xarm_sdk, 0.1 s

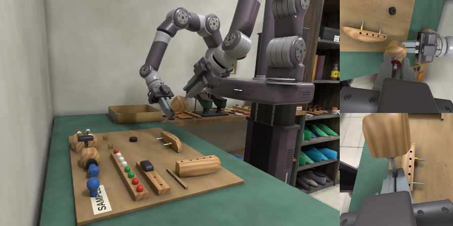R 396 -35 124, -17 68 -71, 97 25 0, 7. L 375 66 225, 29 -66 -69, 0 -72 69, 19. Base. Camera 778 733 298, -43 -88 -19, -90 44 3
right.set_servo_cartesian([395.5, -34.6, 124.5, 179.7, -44.9, 104.6])
right.set_gripper_position(63)
left.set_servo_cartesian([375.1, 66.5, 224.9, 134.8, -12.2, 12.0])
left.set_gripper_position(176)
base.move(0.0, 0.0, 0.0)

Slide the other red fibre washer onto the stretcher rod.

right.set_servo_cartesian([395.5, -34.6, 124.9, 179.7, -45.1, 104.6])
right.set_gripper_position(0)
left.set_servo_cartesian([377.6, 53.4, 211.1, 134.7, -12.4, 12.1])
left.set_gripper_position(0)
base.move(0.1, 0.1, 0.0)
